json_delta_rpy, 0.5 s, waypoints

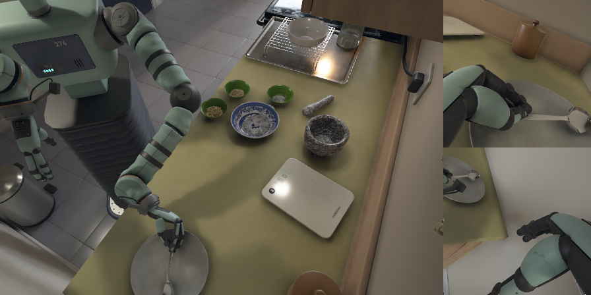R 467 19 235, 0 0 -100, 100 0 0, 81, tips 13 -10 103, 18 89 104, 3 90 105. L 674 246 37, 91 -10 -40, -11 -99 0, 0, tips 12 -40 102, 18 -40 104, 0 -45 106. Camera 919 364 771, -58 9 -81, 21 98 -5

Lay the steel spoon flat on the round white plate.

{"right": {"position": {"x": -0.2, "y": -0.3, "z": 0.1}}, "left": {"position": {"x": 1.0, "y": -1.1, "z": -10.3}, "rotation": {"roll": -0.1, "pitch": -0.2, "yaw": 0.0}, "thumb": {"thumb_x": 4.0, "thumb_y": -16.3, "thumb_z": -8.5}, "index": {"index_x": -2.6, "index_y": 12.5, "index_z": -6.4}, "middle": {"middle_x": 4.0, "middle_y": 11.0, "middle_z": -6.0}}}
